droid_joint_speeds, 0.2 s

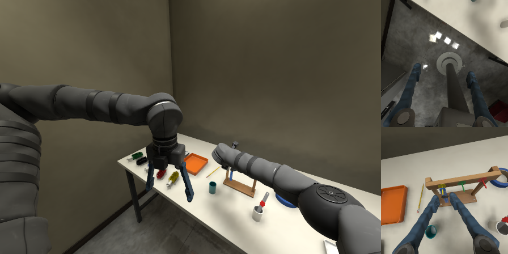R joints 91 -12 -106 46 -144 78 -121, 765 97 973, 68 -11 -72, -16 -99 0, 29. L joints -31 126 55 131 -87 100 -136, 343 235 1134, 0 0 -100, 18 -98 0, 124. Camera 103 41 1466, 84 41 -36, 44 -90 0

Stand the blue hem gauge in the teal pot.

[-0.06, -0.08, 0.03, -0.28, 0.06, -0.12, -0.13, 0.77, 0.00, 0.00, 0.00, 0.00, 0.00, 0.00, 0.00, 0.00]
